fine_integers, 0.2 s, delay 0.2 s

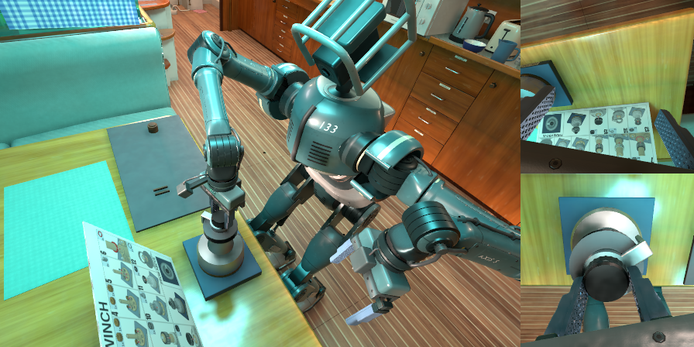R 424 57 206, 1 0 -100, 15 -99 0, 45. L 317 358 254, 29 -18 -94, 50 86 -1, 110. Base. Camera 630 449 772, -45 -57 -68, -83 55 9
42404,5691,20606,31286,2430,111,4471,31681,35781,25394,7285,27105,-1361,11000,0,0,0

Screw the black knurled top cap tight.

42410,5768,20609,31400,-622,78,3499,31710,35779,25354,7286,27107,-1364,11000,-3,8,1
